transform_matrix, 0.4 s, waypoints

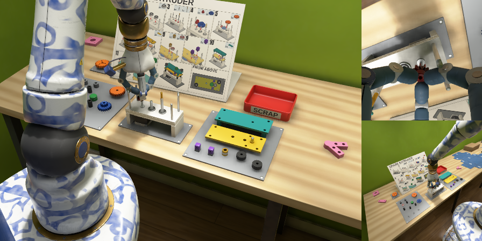R 462 21 96, 1 0 -100, 85 53 1, 8, tips 0 -14 133, 10 6 132, -9 5 132. Base. Camera -343 -363 694, 75 25 -62, 31 -95 -1
matrix: -0.527 0.850 0.014 0.462 0.850 0.527 -0.002 0.021 -0.009 0.010 -1.000 0.096; gripper: 0.008; thumb: 0.000 -0.014 0.133; index: 0.010 0.006 0.132; middle: -0.009 0.005 0.132
base: 0.000 0.000 0.000

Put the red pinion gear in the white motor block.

matrix: -0.534 0.845 0.005 0.463 0.845 0.534 0.000 0.021 -0.003 0.004 -1.000 0.090; gripper: 0.000; thumb: 0.000 -0.005 0.126; index: 0.000 0.000 0.124; middle: 0.001 -0.001 0.124
